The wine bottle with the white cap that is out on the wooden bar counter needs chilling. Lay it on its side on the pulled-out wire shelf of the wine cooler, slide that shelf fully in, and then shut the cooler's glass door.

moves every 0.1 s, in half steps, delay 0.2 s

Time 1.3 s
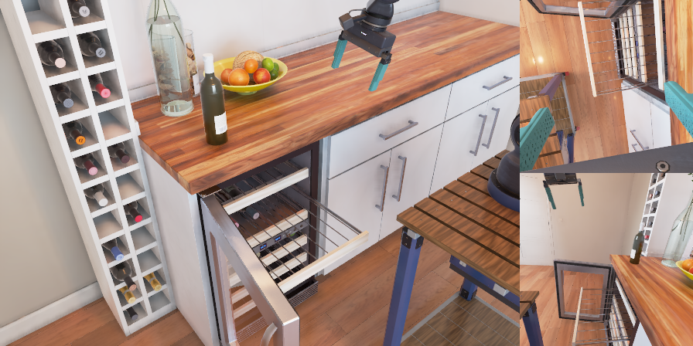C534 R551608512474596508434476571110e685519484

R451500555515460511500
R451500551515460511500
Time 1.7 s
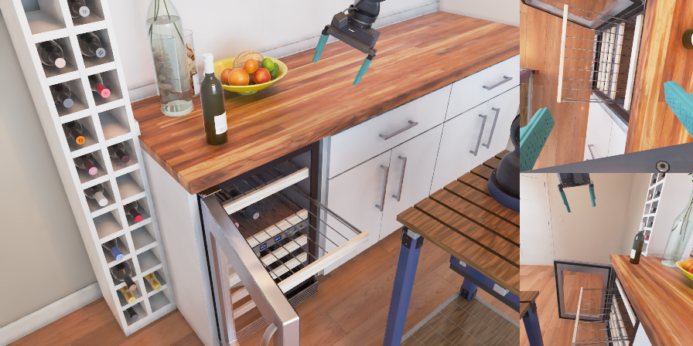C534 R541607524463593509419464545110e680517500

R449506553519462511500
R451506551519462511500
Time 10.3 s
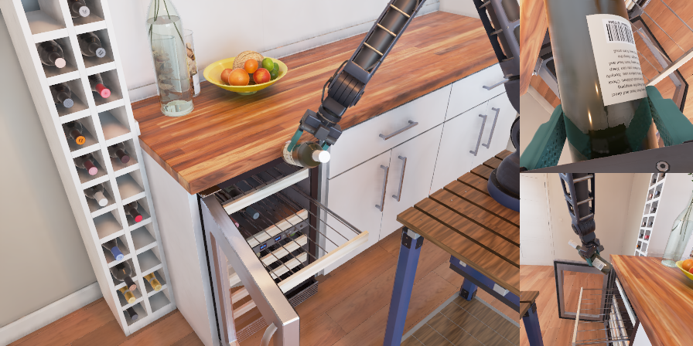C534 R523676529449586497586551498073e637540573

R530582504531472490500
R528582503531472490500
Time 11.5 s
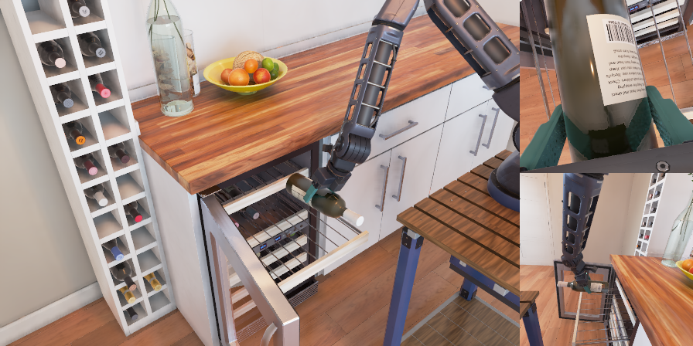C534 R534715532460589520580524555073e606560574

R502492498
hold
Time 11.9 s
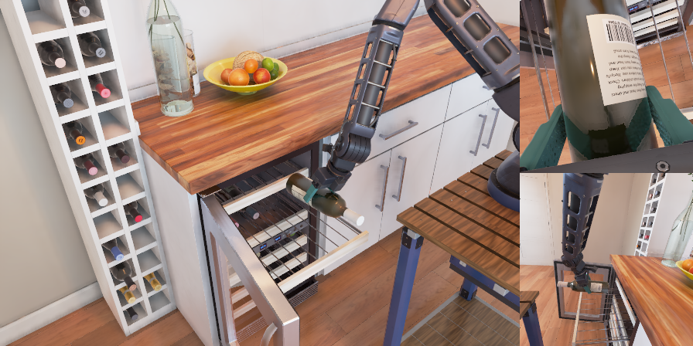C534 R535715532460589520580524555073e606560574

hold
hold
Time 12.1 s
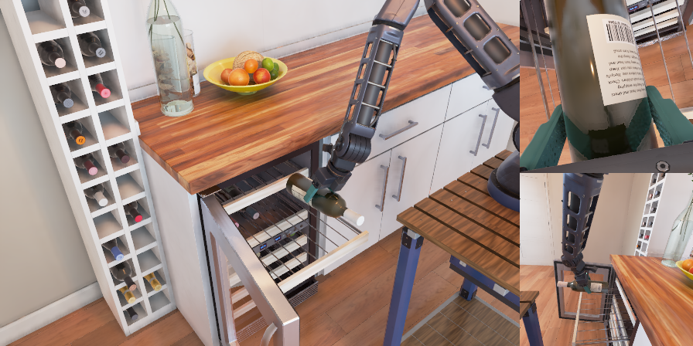C534 R535715532460589520580524555073e606560574

hold
R498500506
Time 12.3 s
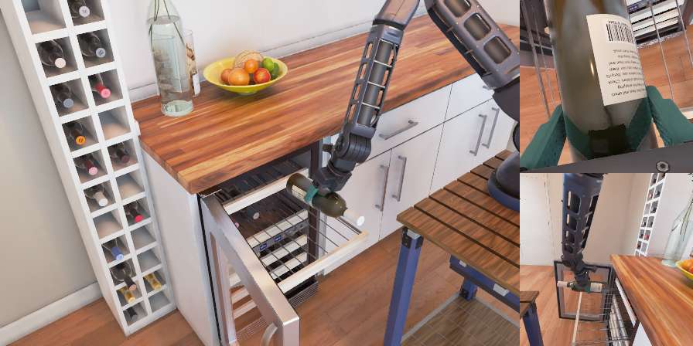C534 R535715532460589520580524555073e606560574

R491512512
R481532525
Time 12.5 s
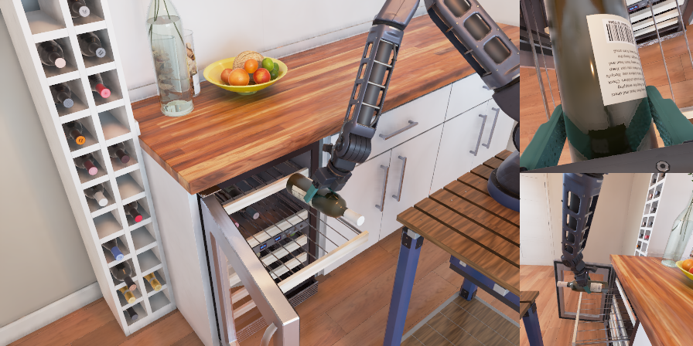C534 R535715532460589520580524555073e606560574

R472550535
R463568546502500502500
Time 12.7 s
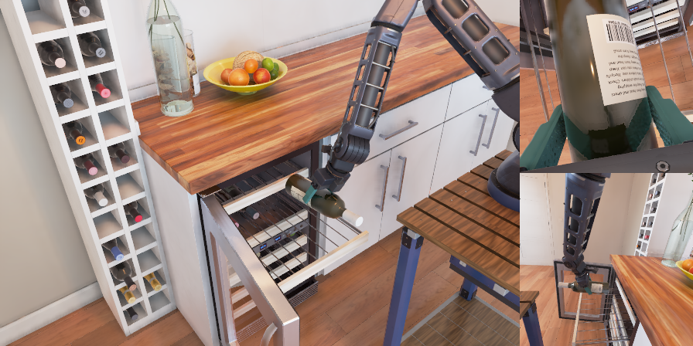C534 R534718533460589520580524555073e605561575

R461576552
R459582556
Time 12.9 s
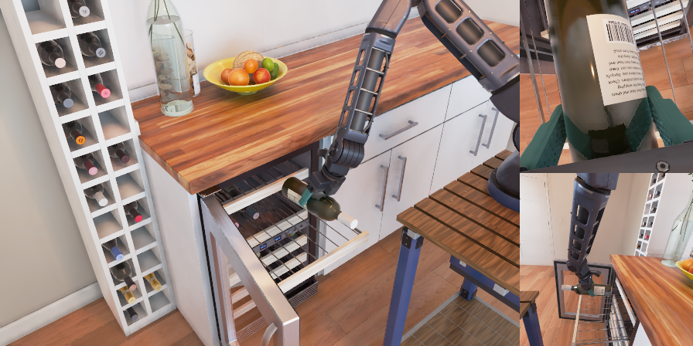C534 R529725538459589520580524555073e600570580

R459580554502500502500
R463578548
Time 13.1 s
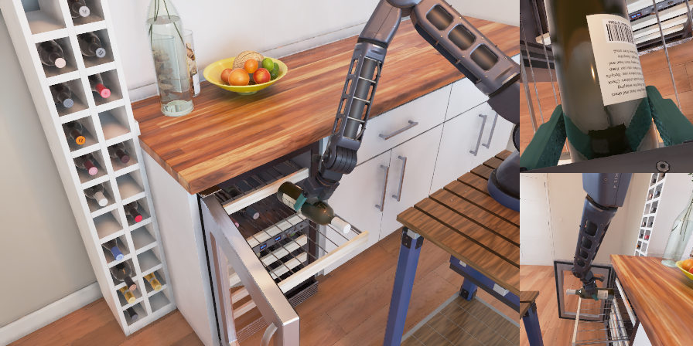C534 R526732542459589520580524555073e598574582

R470572540
R476566533
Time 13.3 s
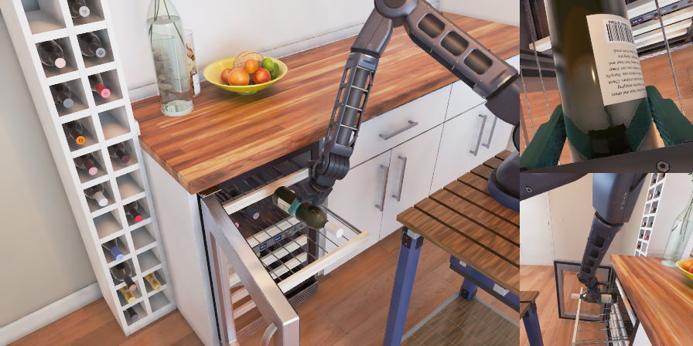C534 R522740547459589521580524555073e595582586

R483558525502500502500
R487548521504500502500
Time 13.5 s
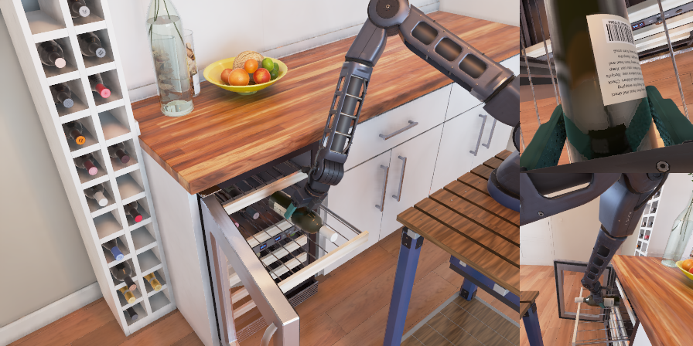C534 R519749551459589521580524555073e591593590

R487538517
R487526517504502504500
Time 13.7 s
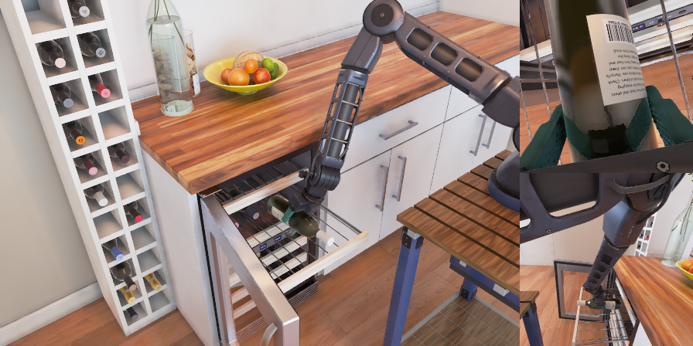C534 R518754553458588521580524556073e590596591

R487520517504500504500
R491514518506500504500
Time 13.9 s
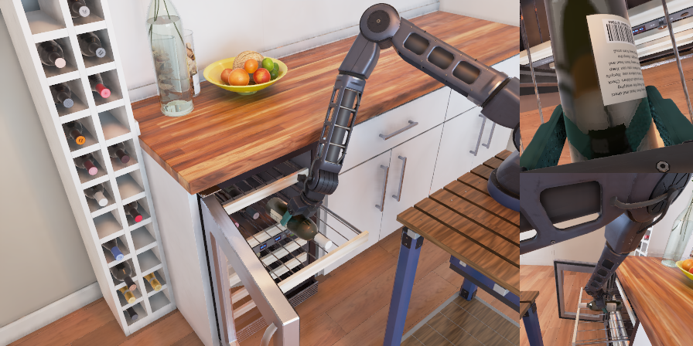C534 R516759555458588522580524556073e587602592

R491510514
R495506510504500504500
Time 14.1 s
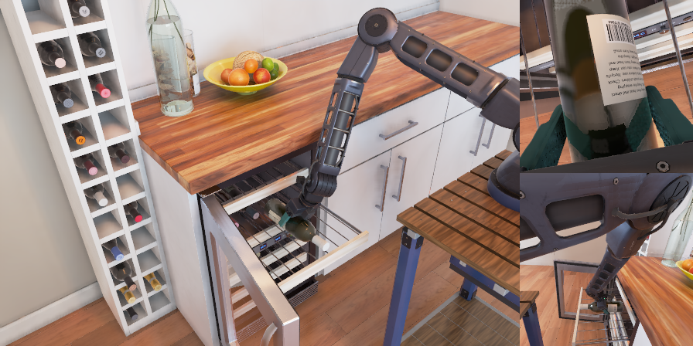C534 R515761557457587524579524556073e587605593

R496502506504500504500
R500500502
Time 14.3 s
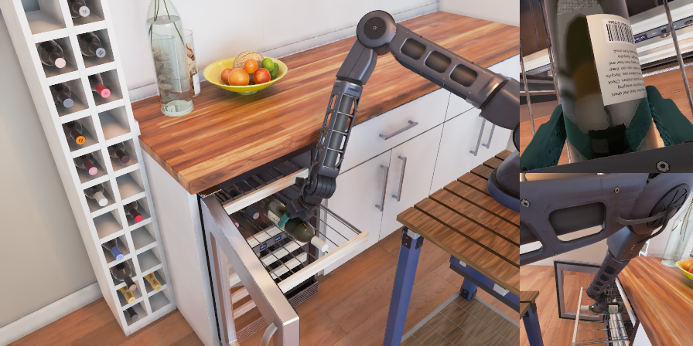C534 R514763558456586525579524556073e586606593

R500496500
hold
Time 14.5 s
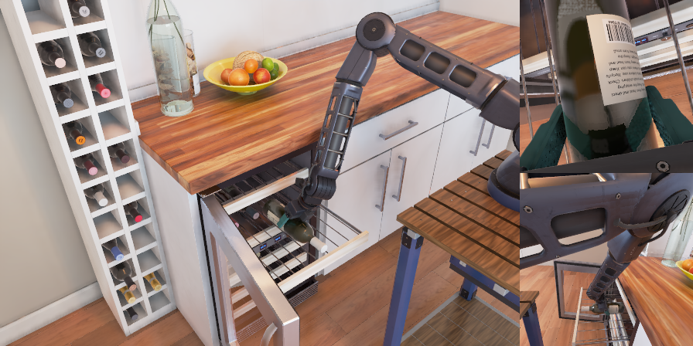C534 R513763559455586526579524557073e586608594

hold
R500500500500500500527
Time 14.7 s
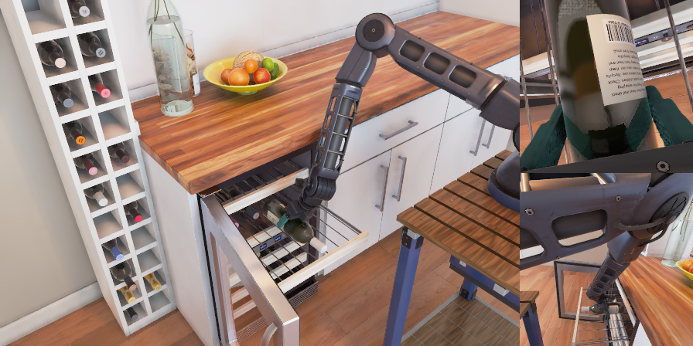C534 R513763559455585526579524557073e586608594

hold
hold
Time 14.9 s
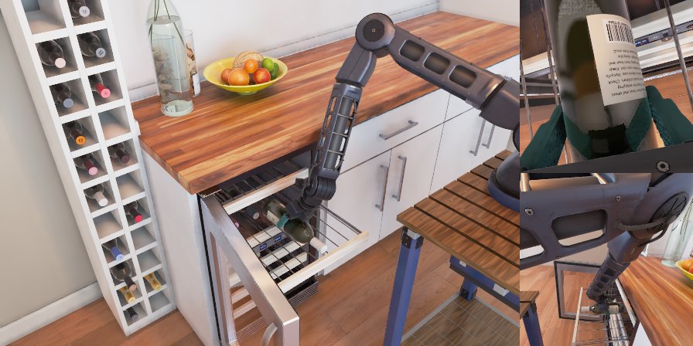C534 R513763559455585526579524557073e586608594

hold
hold
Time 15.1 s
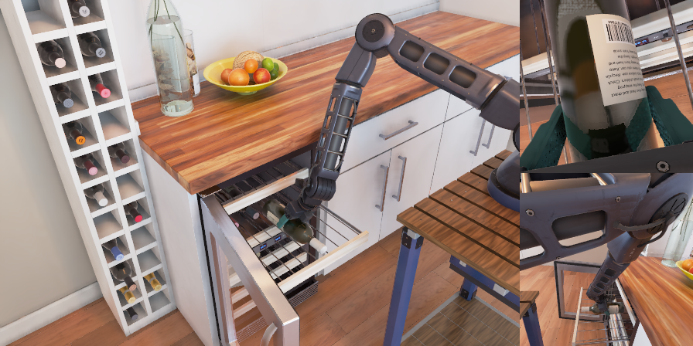C534 R513764559455585526579524557074e586608594

hold
R504496498
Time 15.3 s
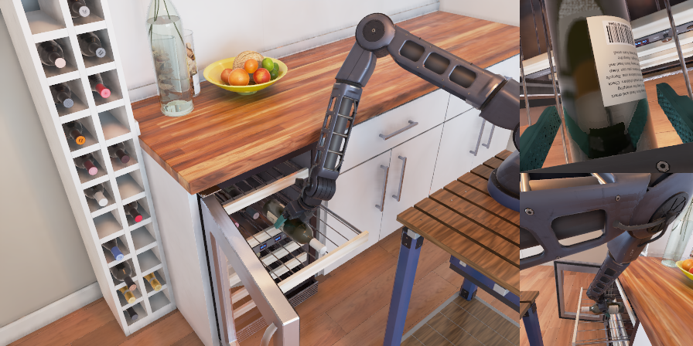C534 R513763559455585526579524557100e586608594

R506488496
R515472491e510478501
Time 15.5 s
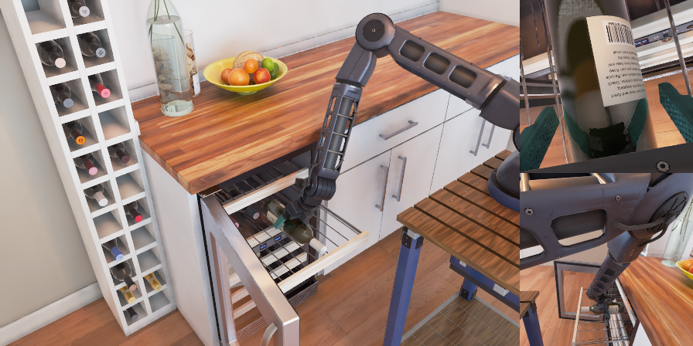C534 R514763559455585526579524557100e586608594

R523456485e516460497
R533444476502498498495e517446487
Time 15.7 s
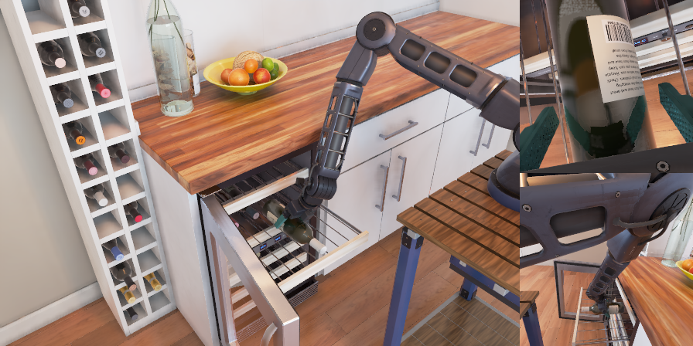C534 R515761558455585526579524557100e587606594

R542442460504496494500e511436473
R549450441507490488472
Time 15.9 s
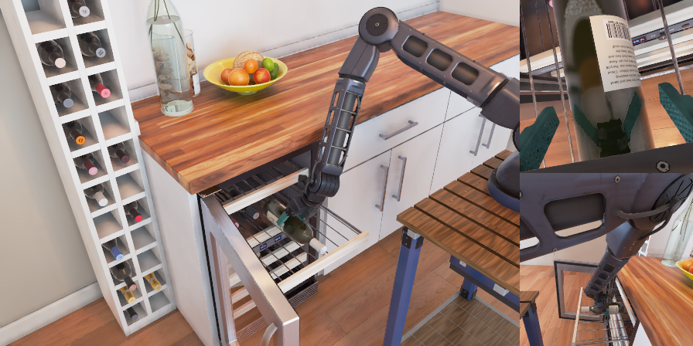C534 R517757557455585526579524557100e588604594

R552464421509486482500
R555478405509482480472
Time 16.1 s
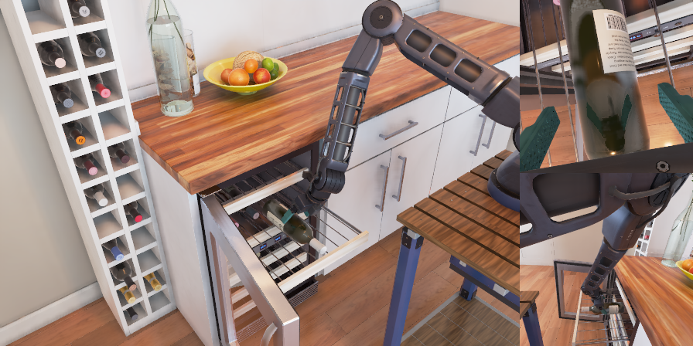C534 R522751551457586526578521560076e589595589

R556488397511480479500
R560498395511480479477
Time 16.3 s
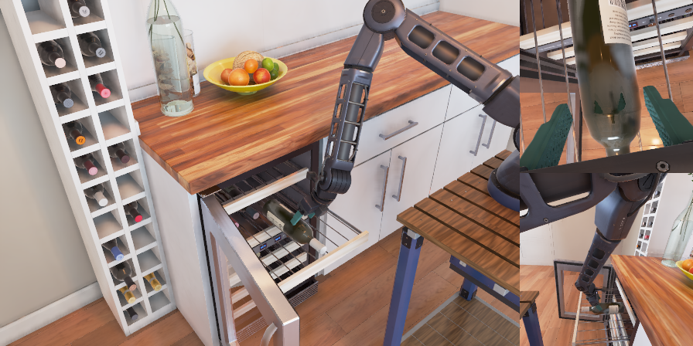C534 R526749545460588527576515563061e588592586

R562508393509482482500e456500424
R563520401507488488481e455520440
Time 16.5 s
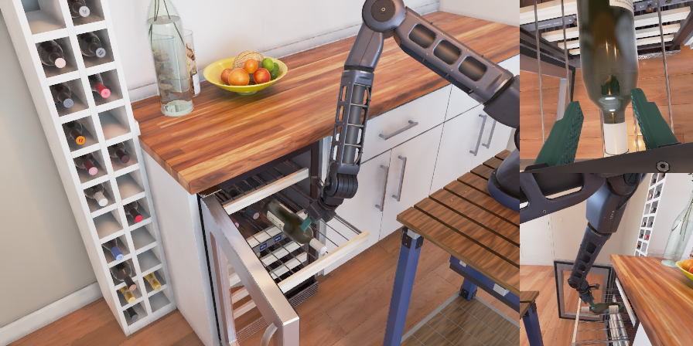C534 R533748532465590528571506570028e582587573

R563532407e453540451
R554546419502498496492e450556459
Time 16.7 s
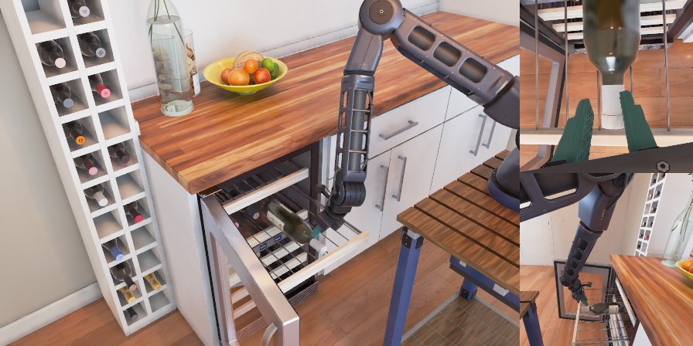C534 R539749523467590528568502573008e578589567

R544558434500500498500
R530566456
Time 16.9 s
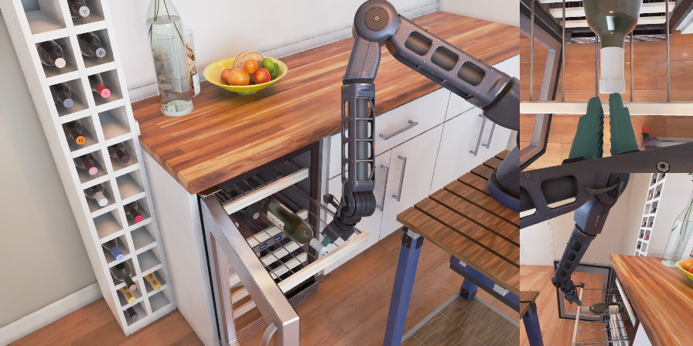C534 R545753514468590529567500574000e573594563

R519568475
R509560488
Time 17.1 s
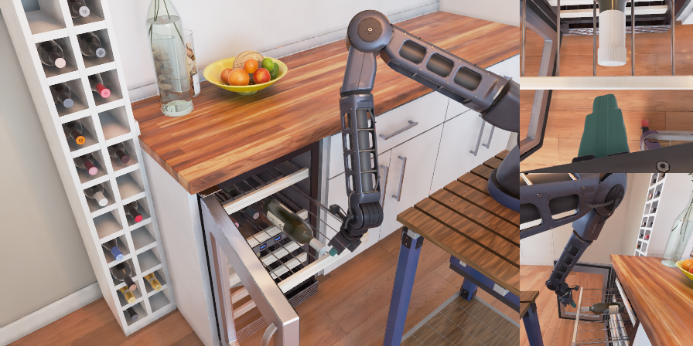C534 R548760510469591529567500574000e569601560

R504544496
R502524498
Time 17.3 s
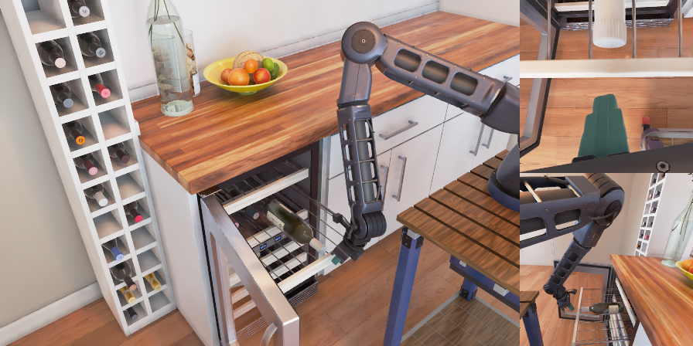C534 R549766508469591529567500574000e566607559

R500510498
hold
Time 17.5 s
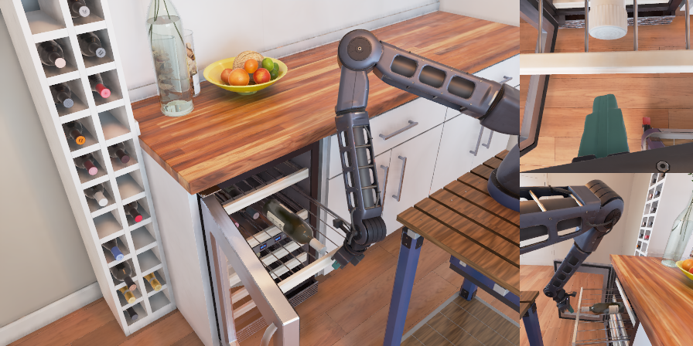C534 R549769508469591529568500574000e565610559

R500500500
hold
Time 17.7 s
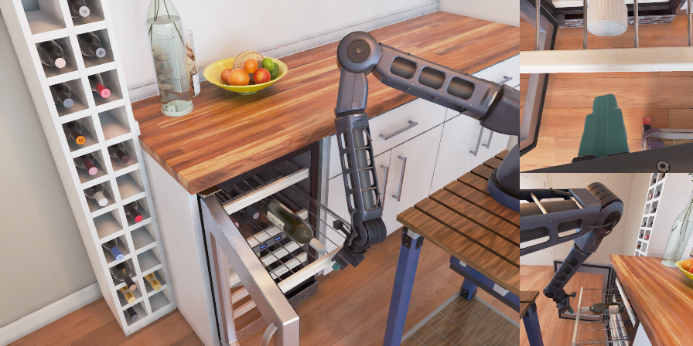C534 R549769508469591529567500574000e565610559

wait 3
R498500502
hold
hold
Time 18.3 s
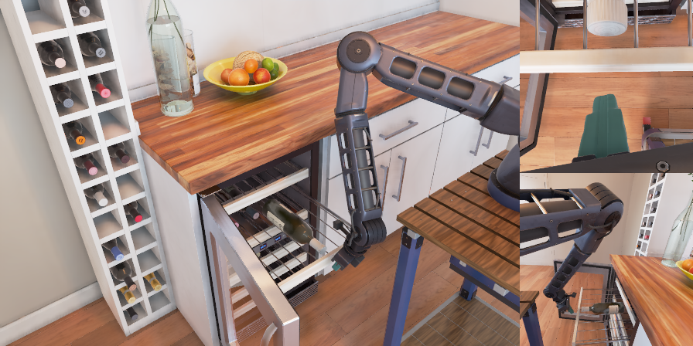C534 R549769508469591529567500574000e565610559

hold
R498500504
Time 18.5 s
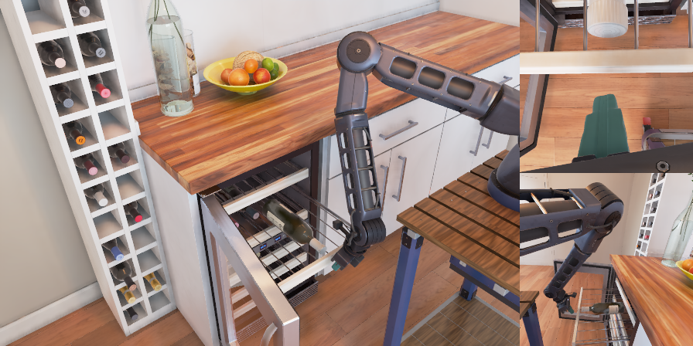C534 R549769508469591529567500574000e565610559

R493500510
R485500521
R476498531
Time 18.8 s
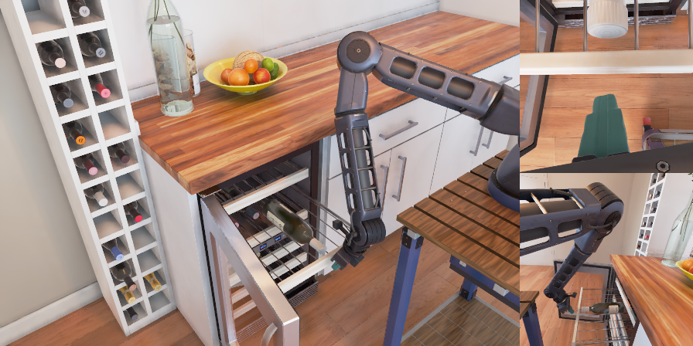C534 R549769509469591529567500574000e565610560

R467498546502500502500e513494527
R459500560506500504500
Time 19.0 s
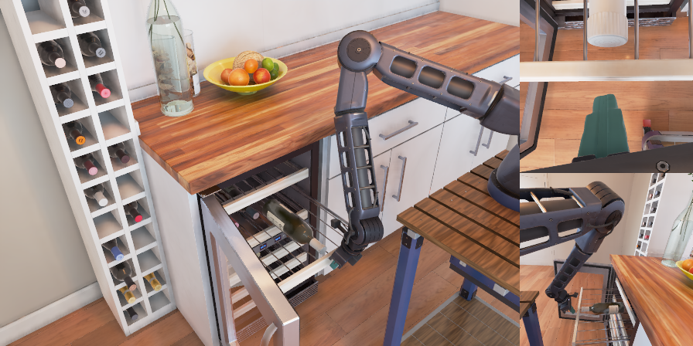C534 R546769512469591529567500574000e566609561

R446502579508500508500
R437502589509500511500
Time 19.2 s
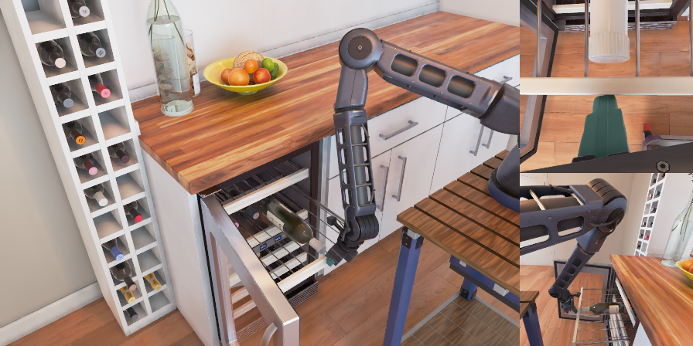C534 R543769516468590529567500574000e567609563

R435502595511500513500
R435502595513502513500e513504527
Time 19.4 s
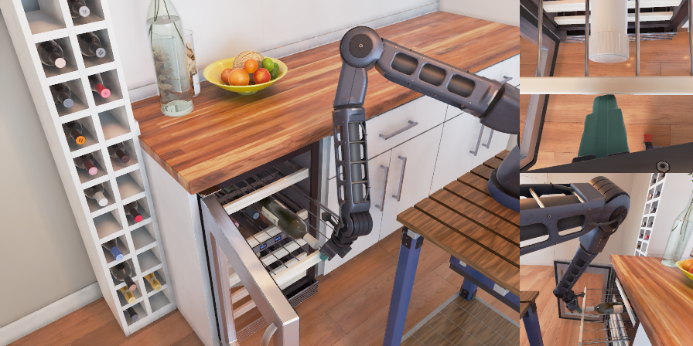C534 R539769521466589530567500574000e568608565

R435502595513502513500e512508529
R435502595511502511500
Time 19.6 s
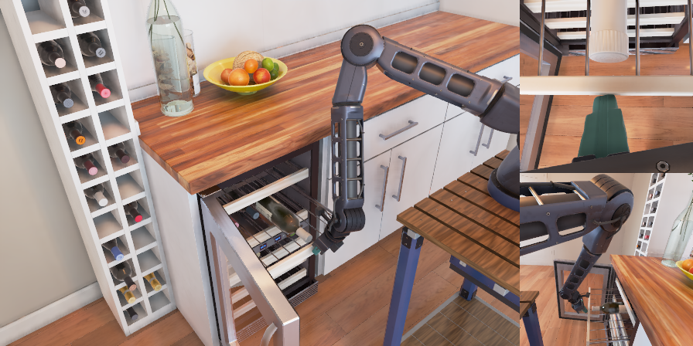C534 R532769531462586534567500574000e570608568

R435502595511500511500
R433502597511500513500
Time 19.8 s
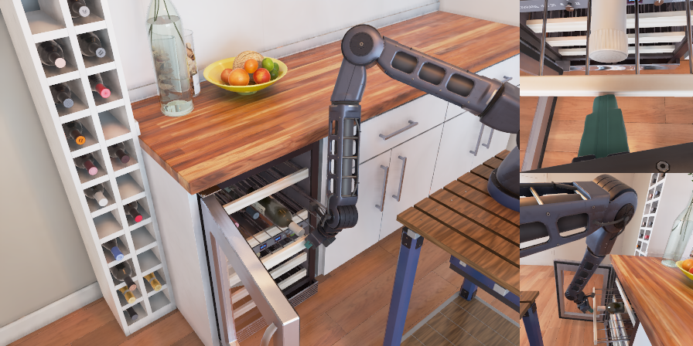C534 R528769537460584536567500574000e570609570

R433502597513502513500
R435502595511502513500e507518524
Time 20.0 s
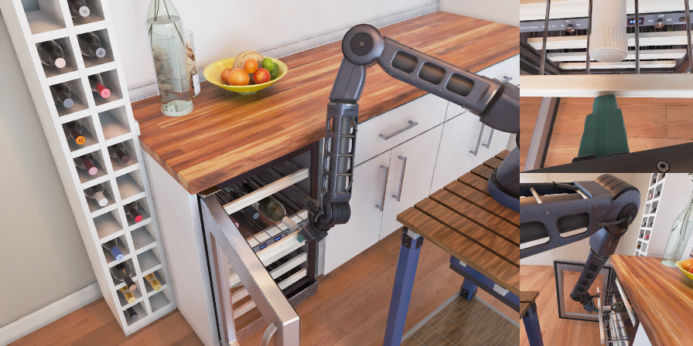C534 R522769545457582538567500574000e571609572

R437502593511502511500e507520526
R437502591511500511500
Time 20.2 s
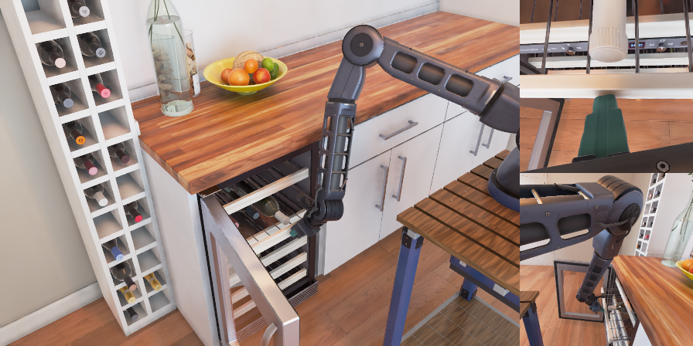C534 R515770555454578542567500574000e572610575

R443500583510500509500
R452500572508500508500
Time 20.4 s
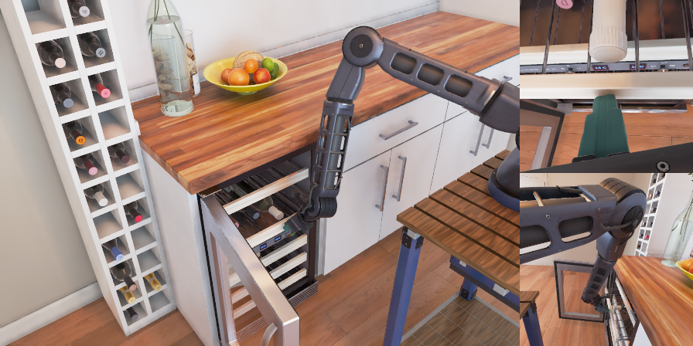C534 R509770563451575544567500574000e573612578

R461500558506502506500
R467500548506502504500
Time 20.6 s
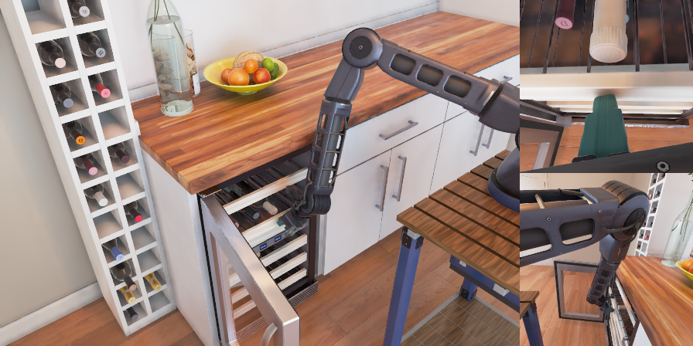C534 R506770568450574545567500574000e573613578

R474500541
R478500533
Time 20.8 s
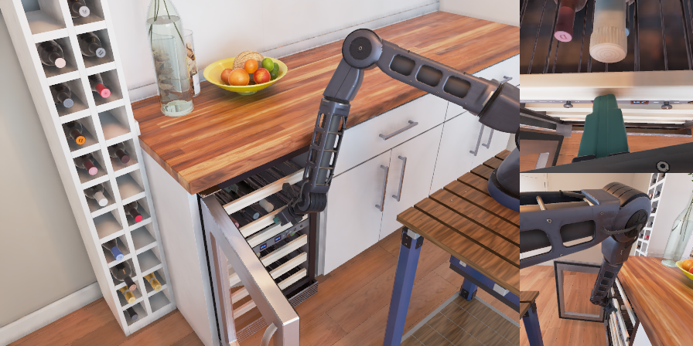C534 R502770573449572546567500574000e574614580

R483500527
R487500521
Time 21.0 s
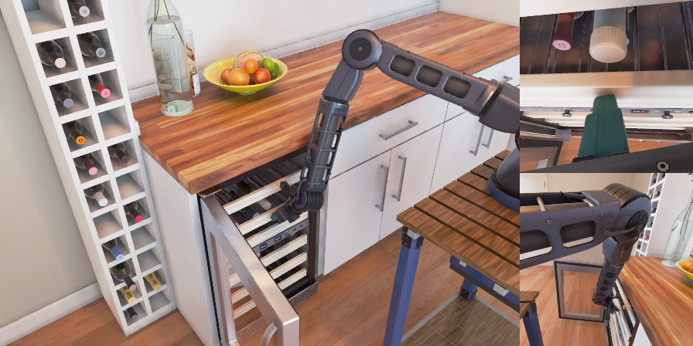C534 R500770576448572547567500574000e574614580

R491500516502500502500
hold
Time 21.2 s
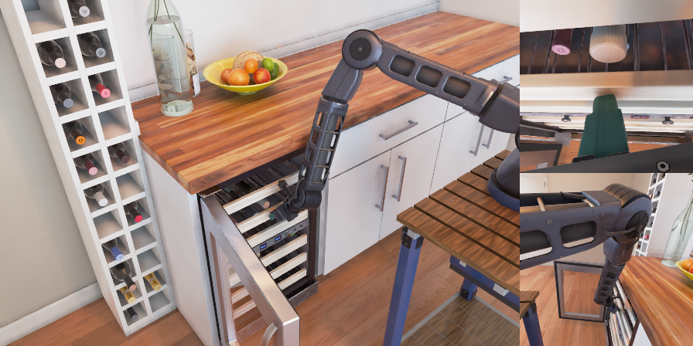C534 R499770577448572547567500574000e574614580

hold
hold
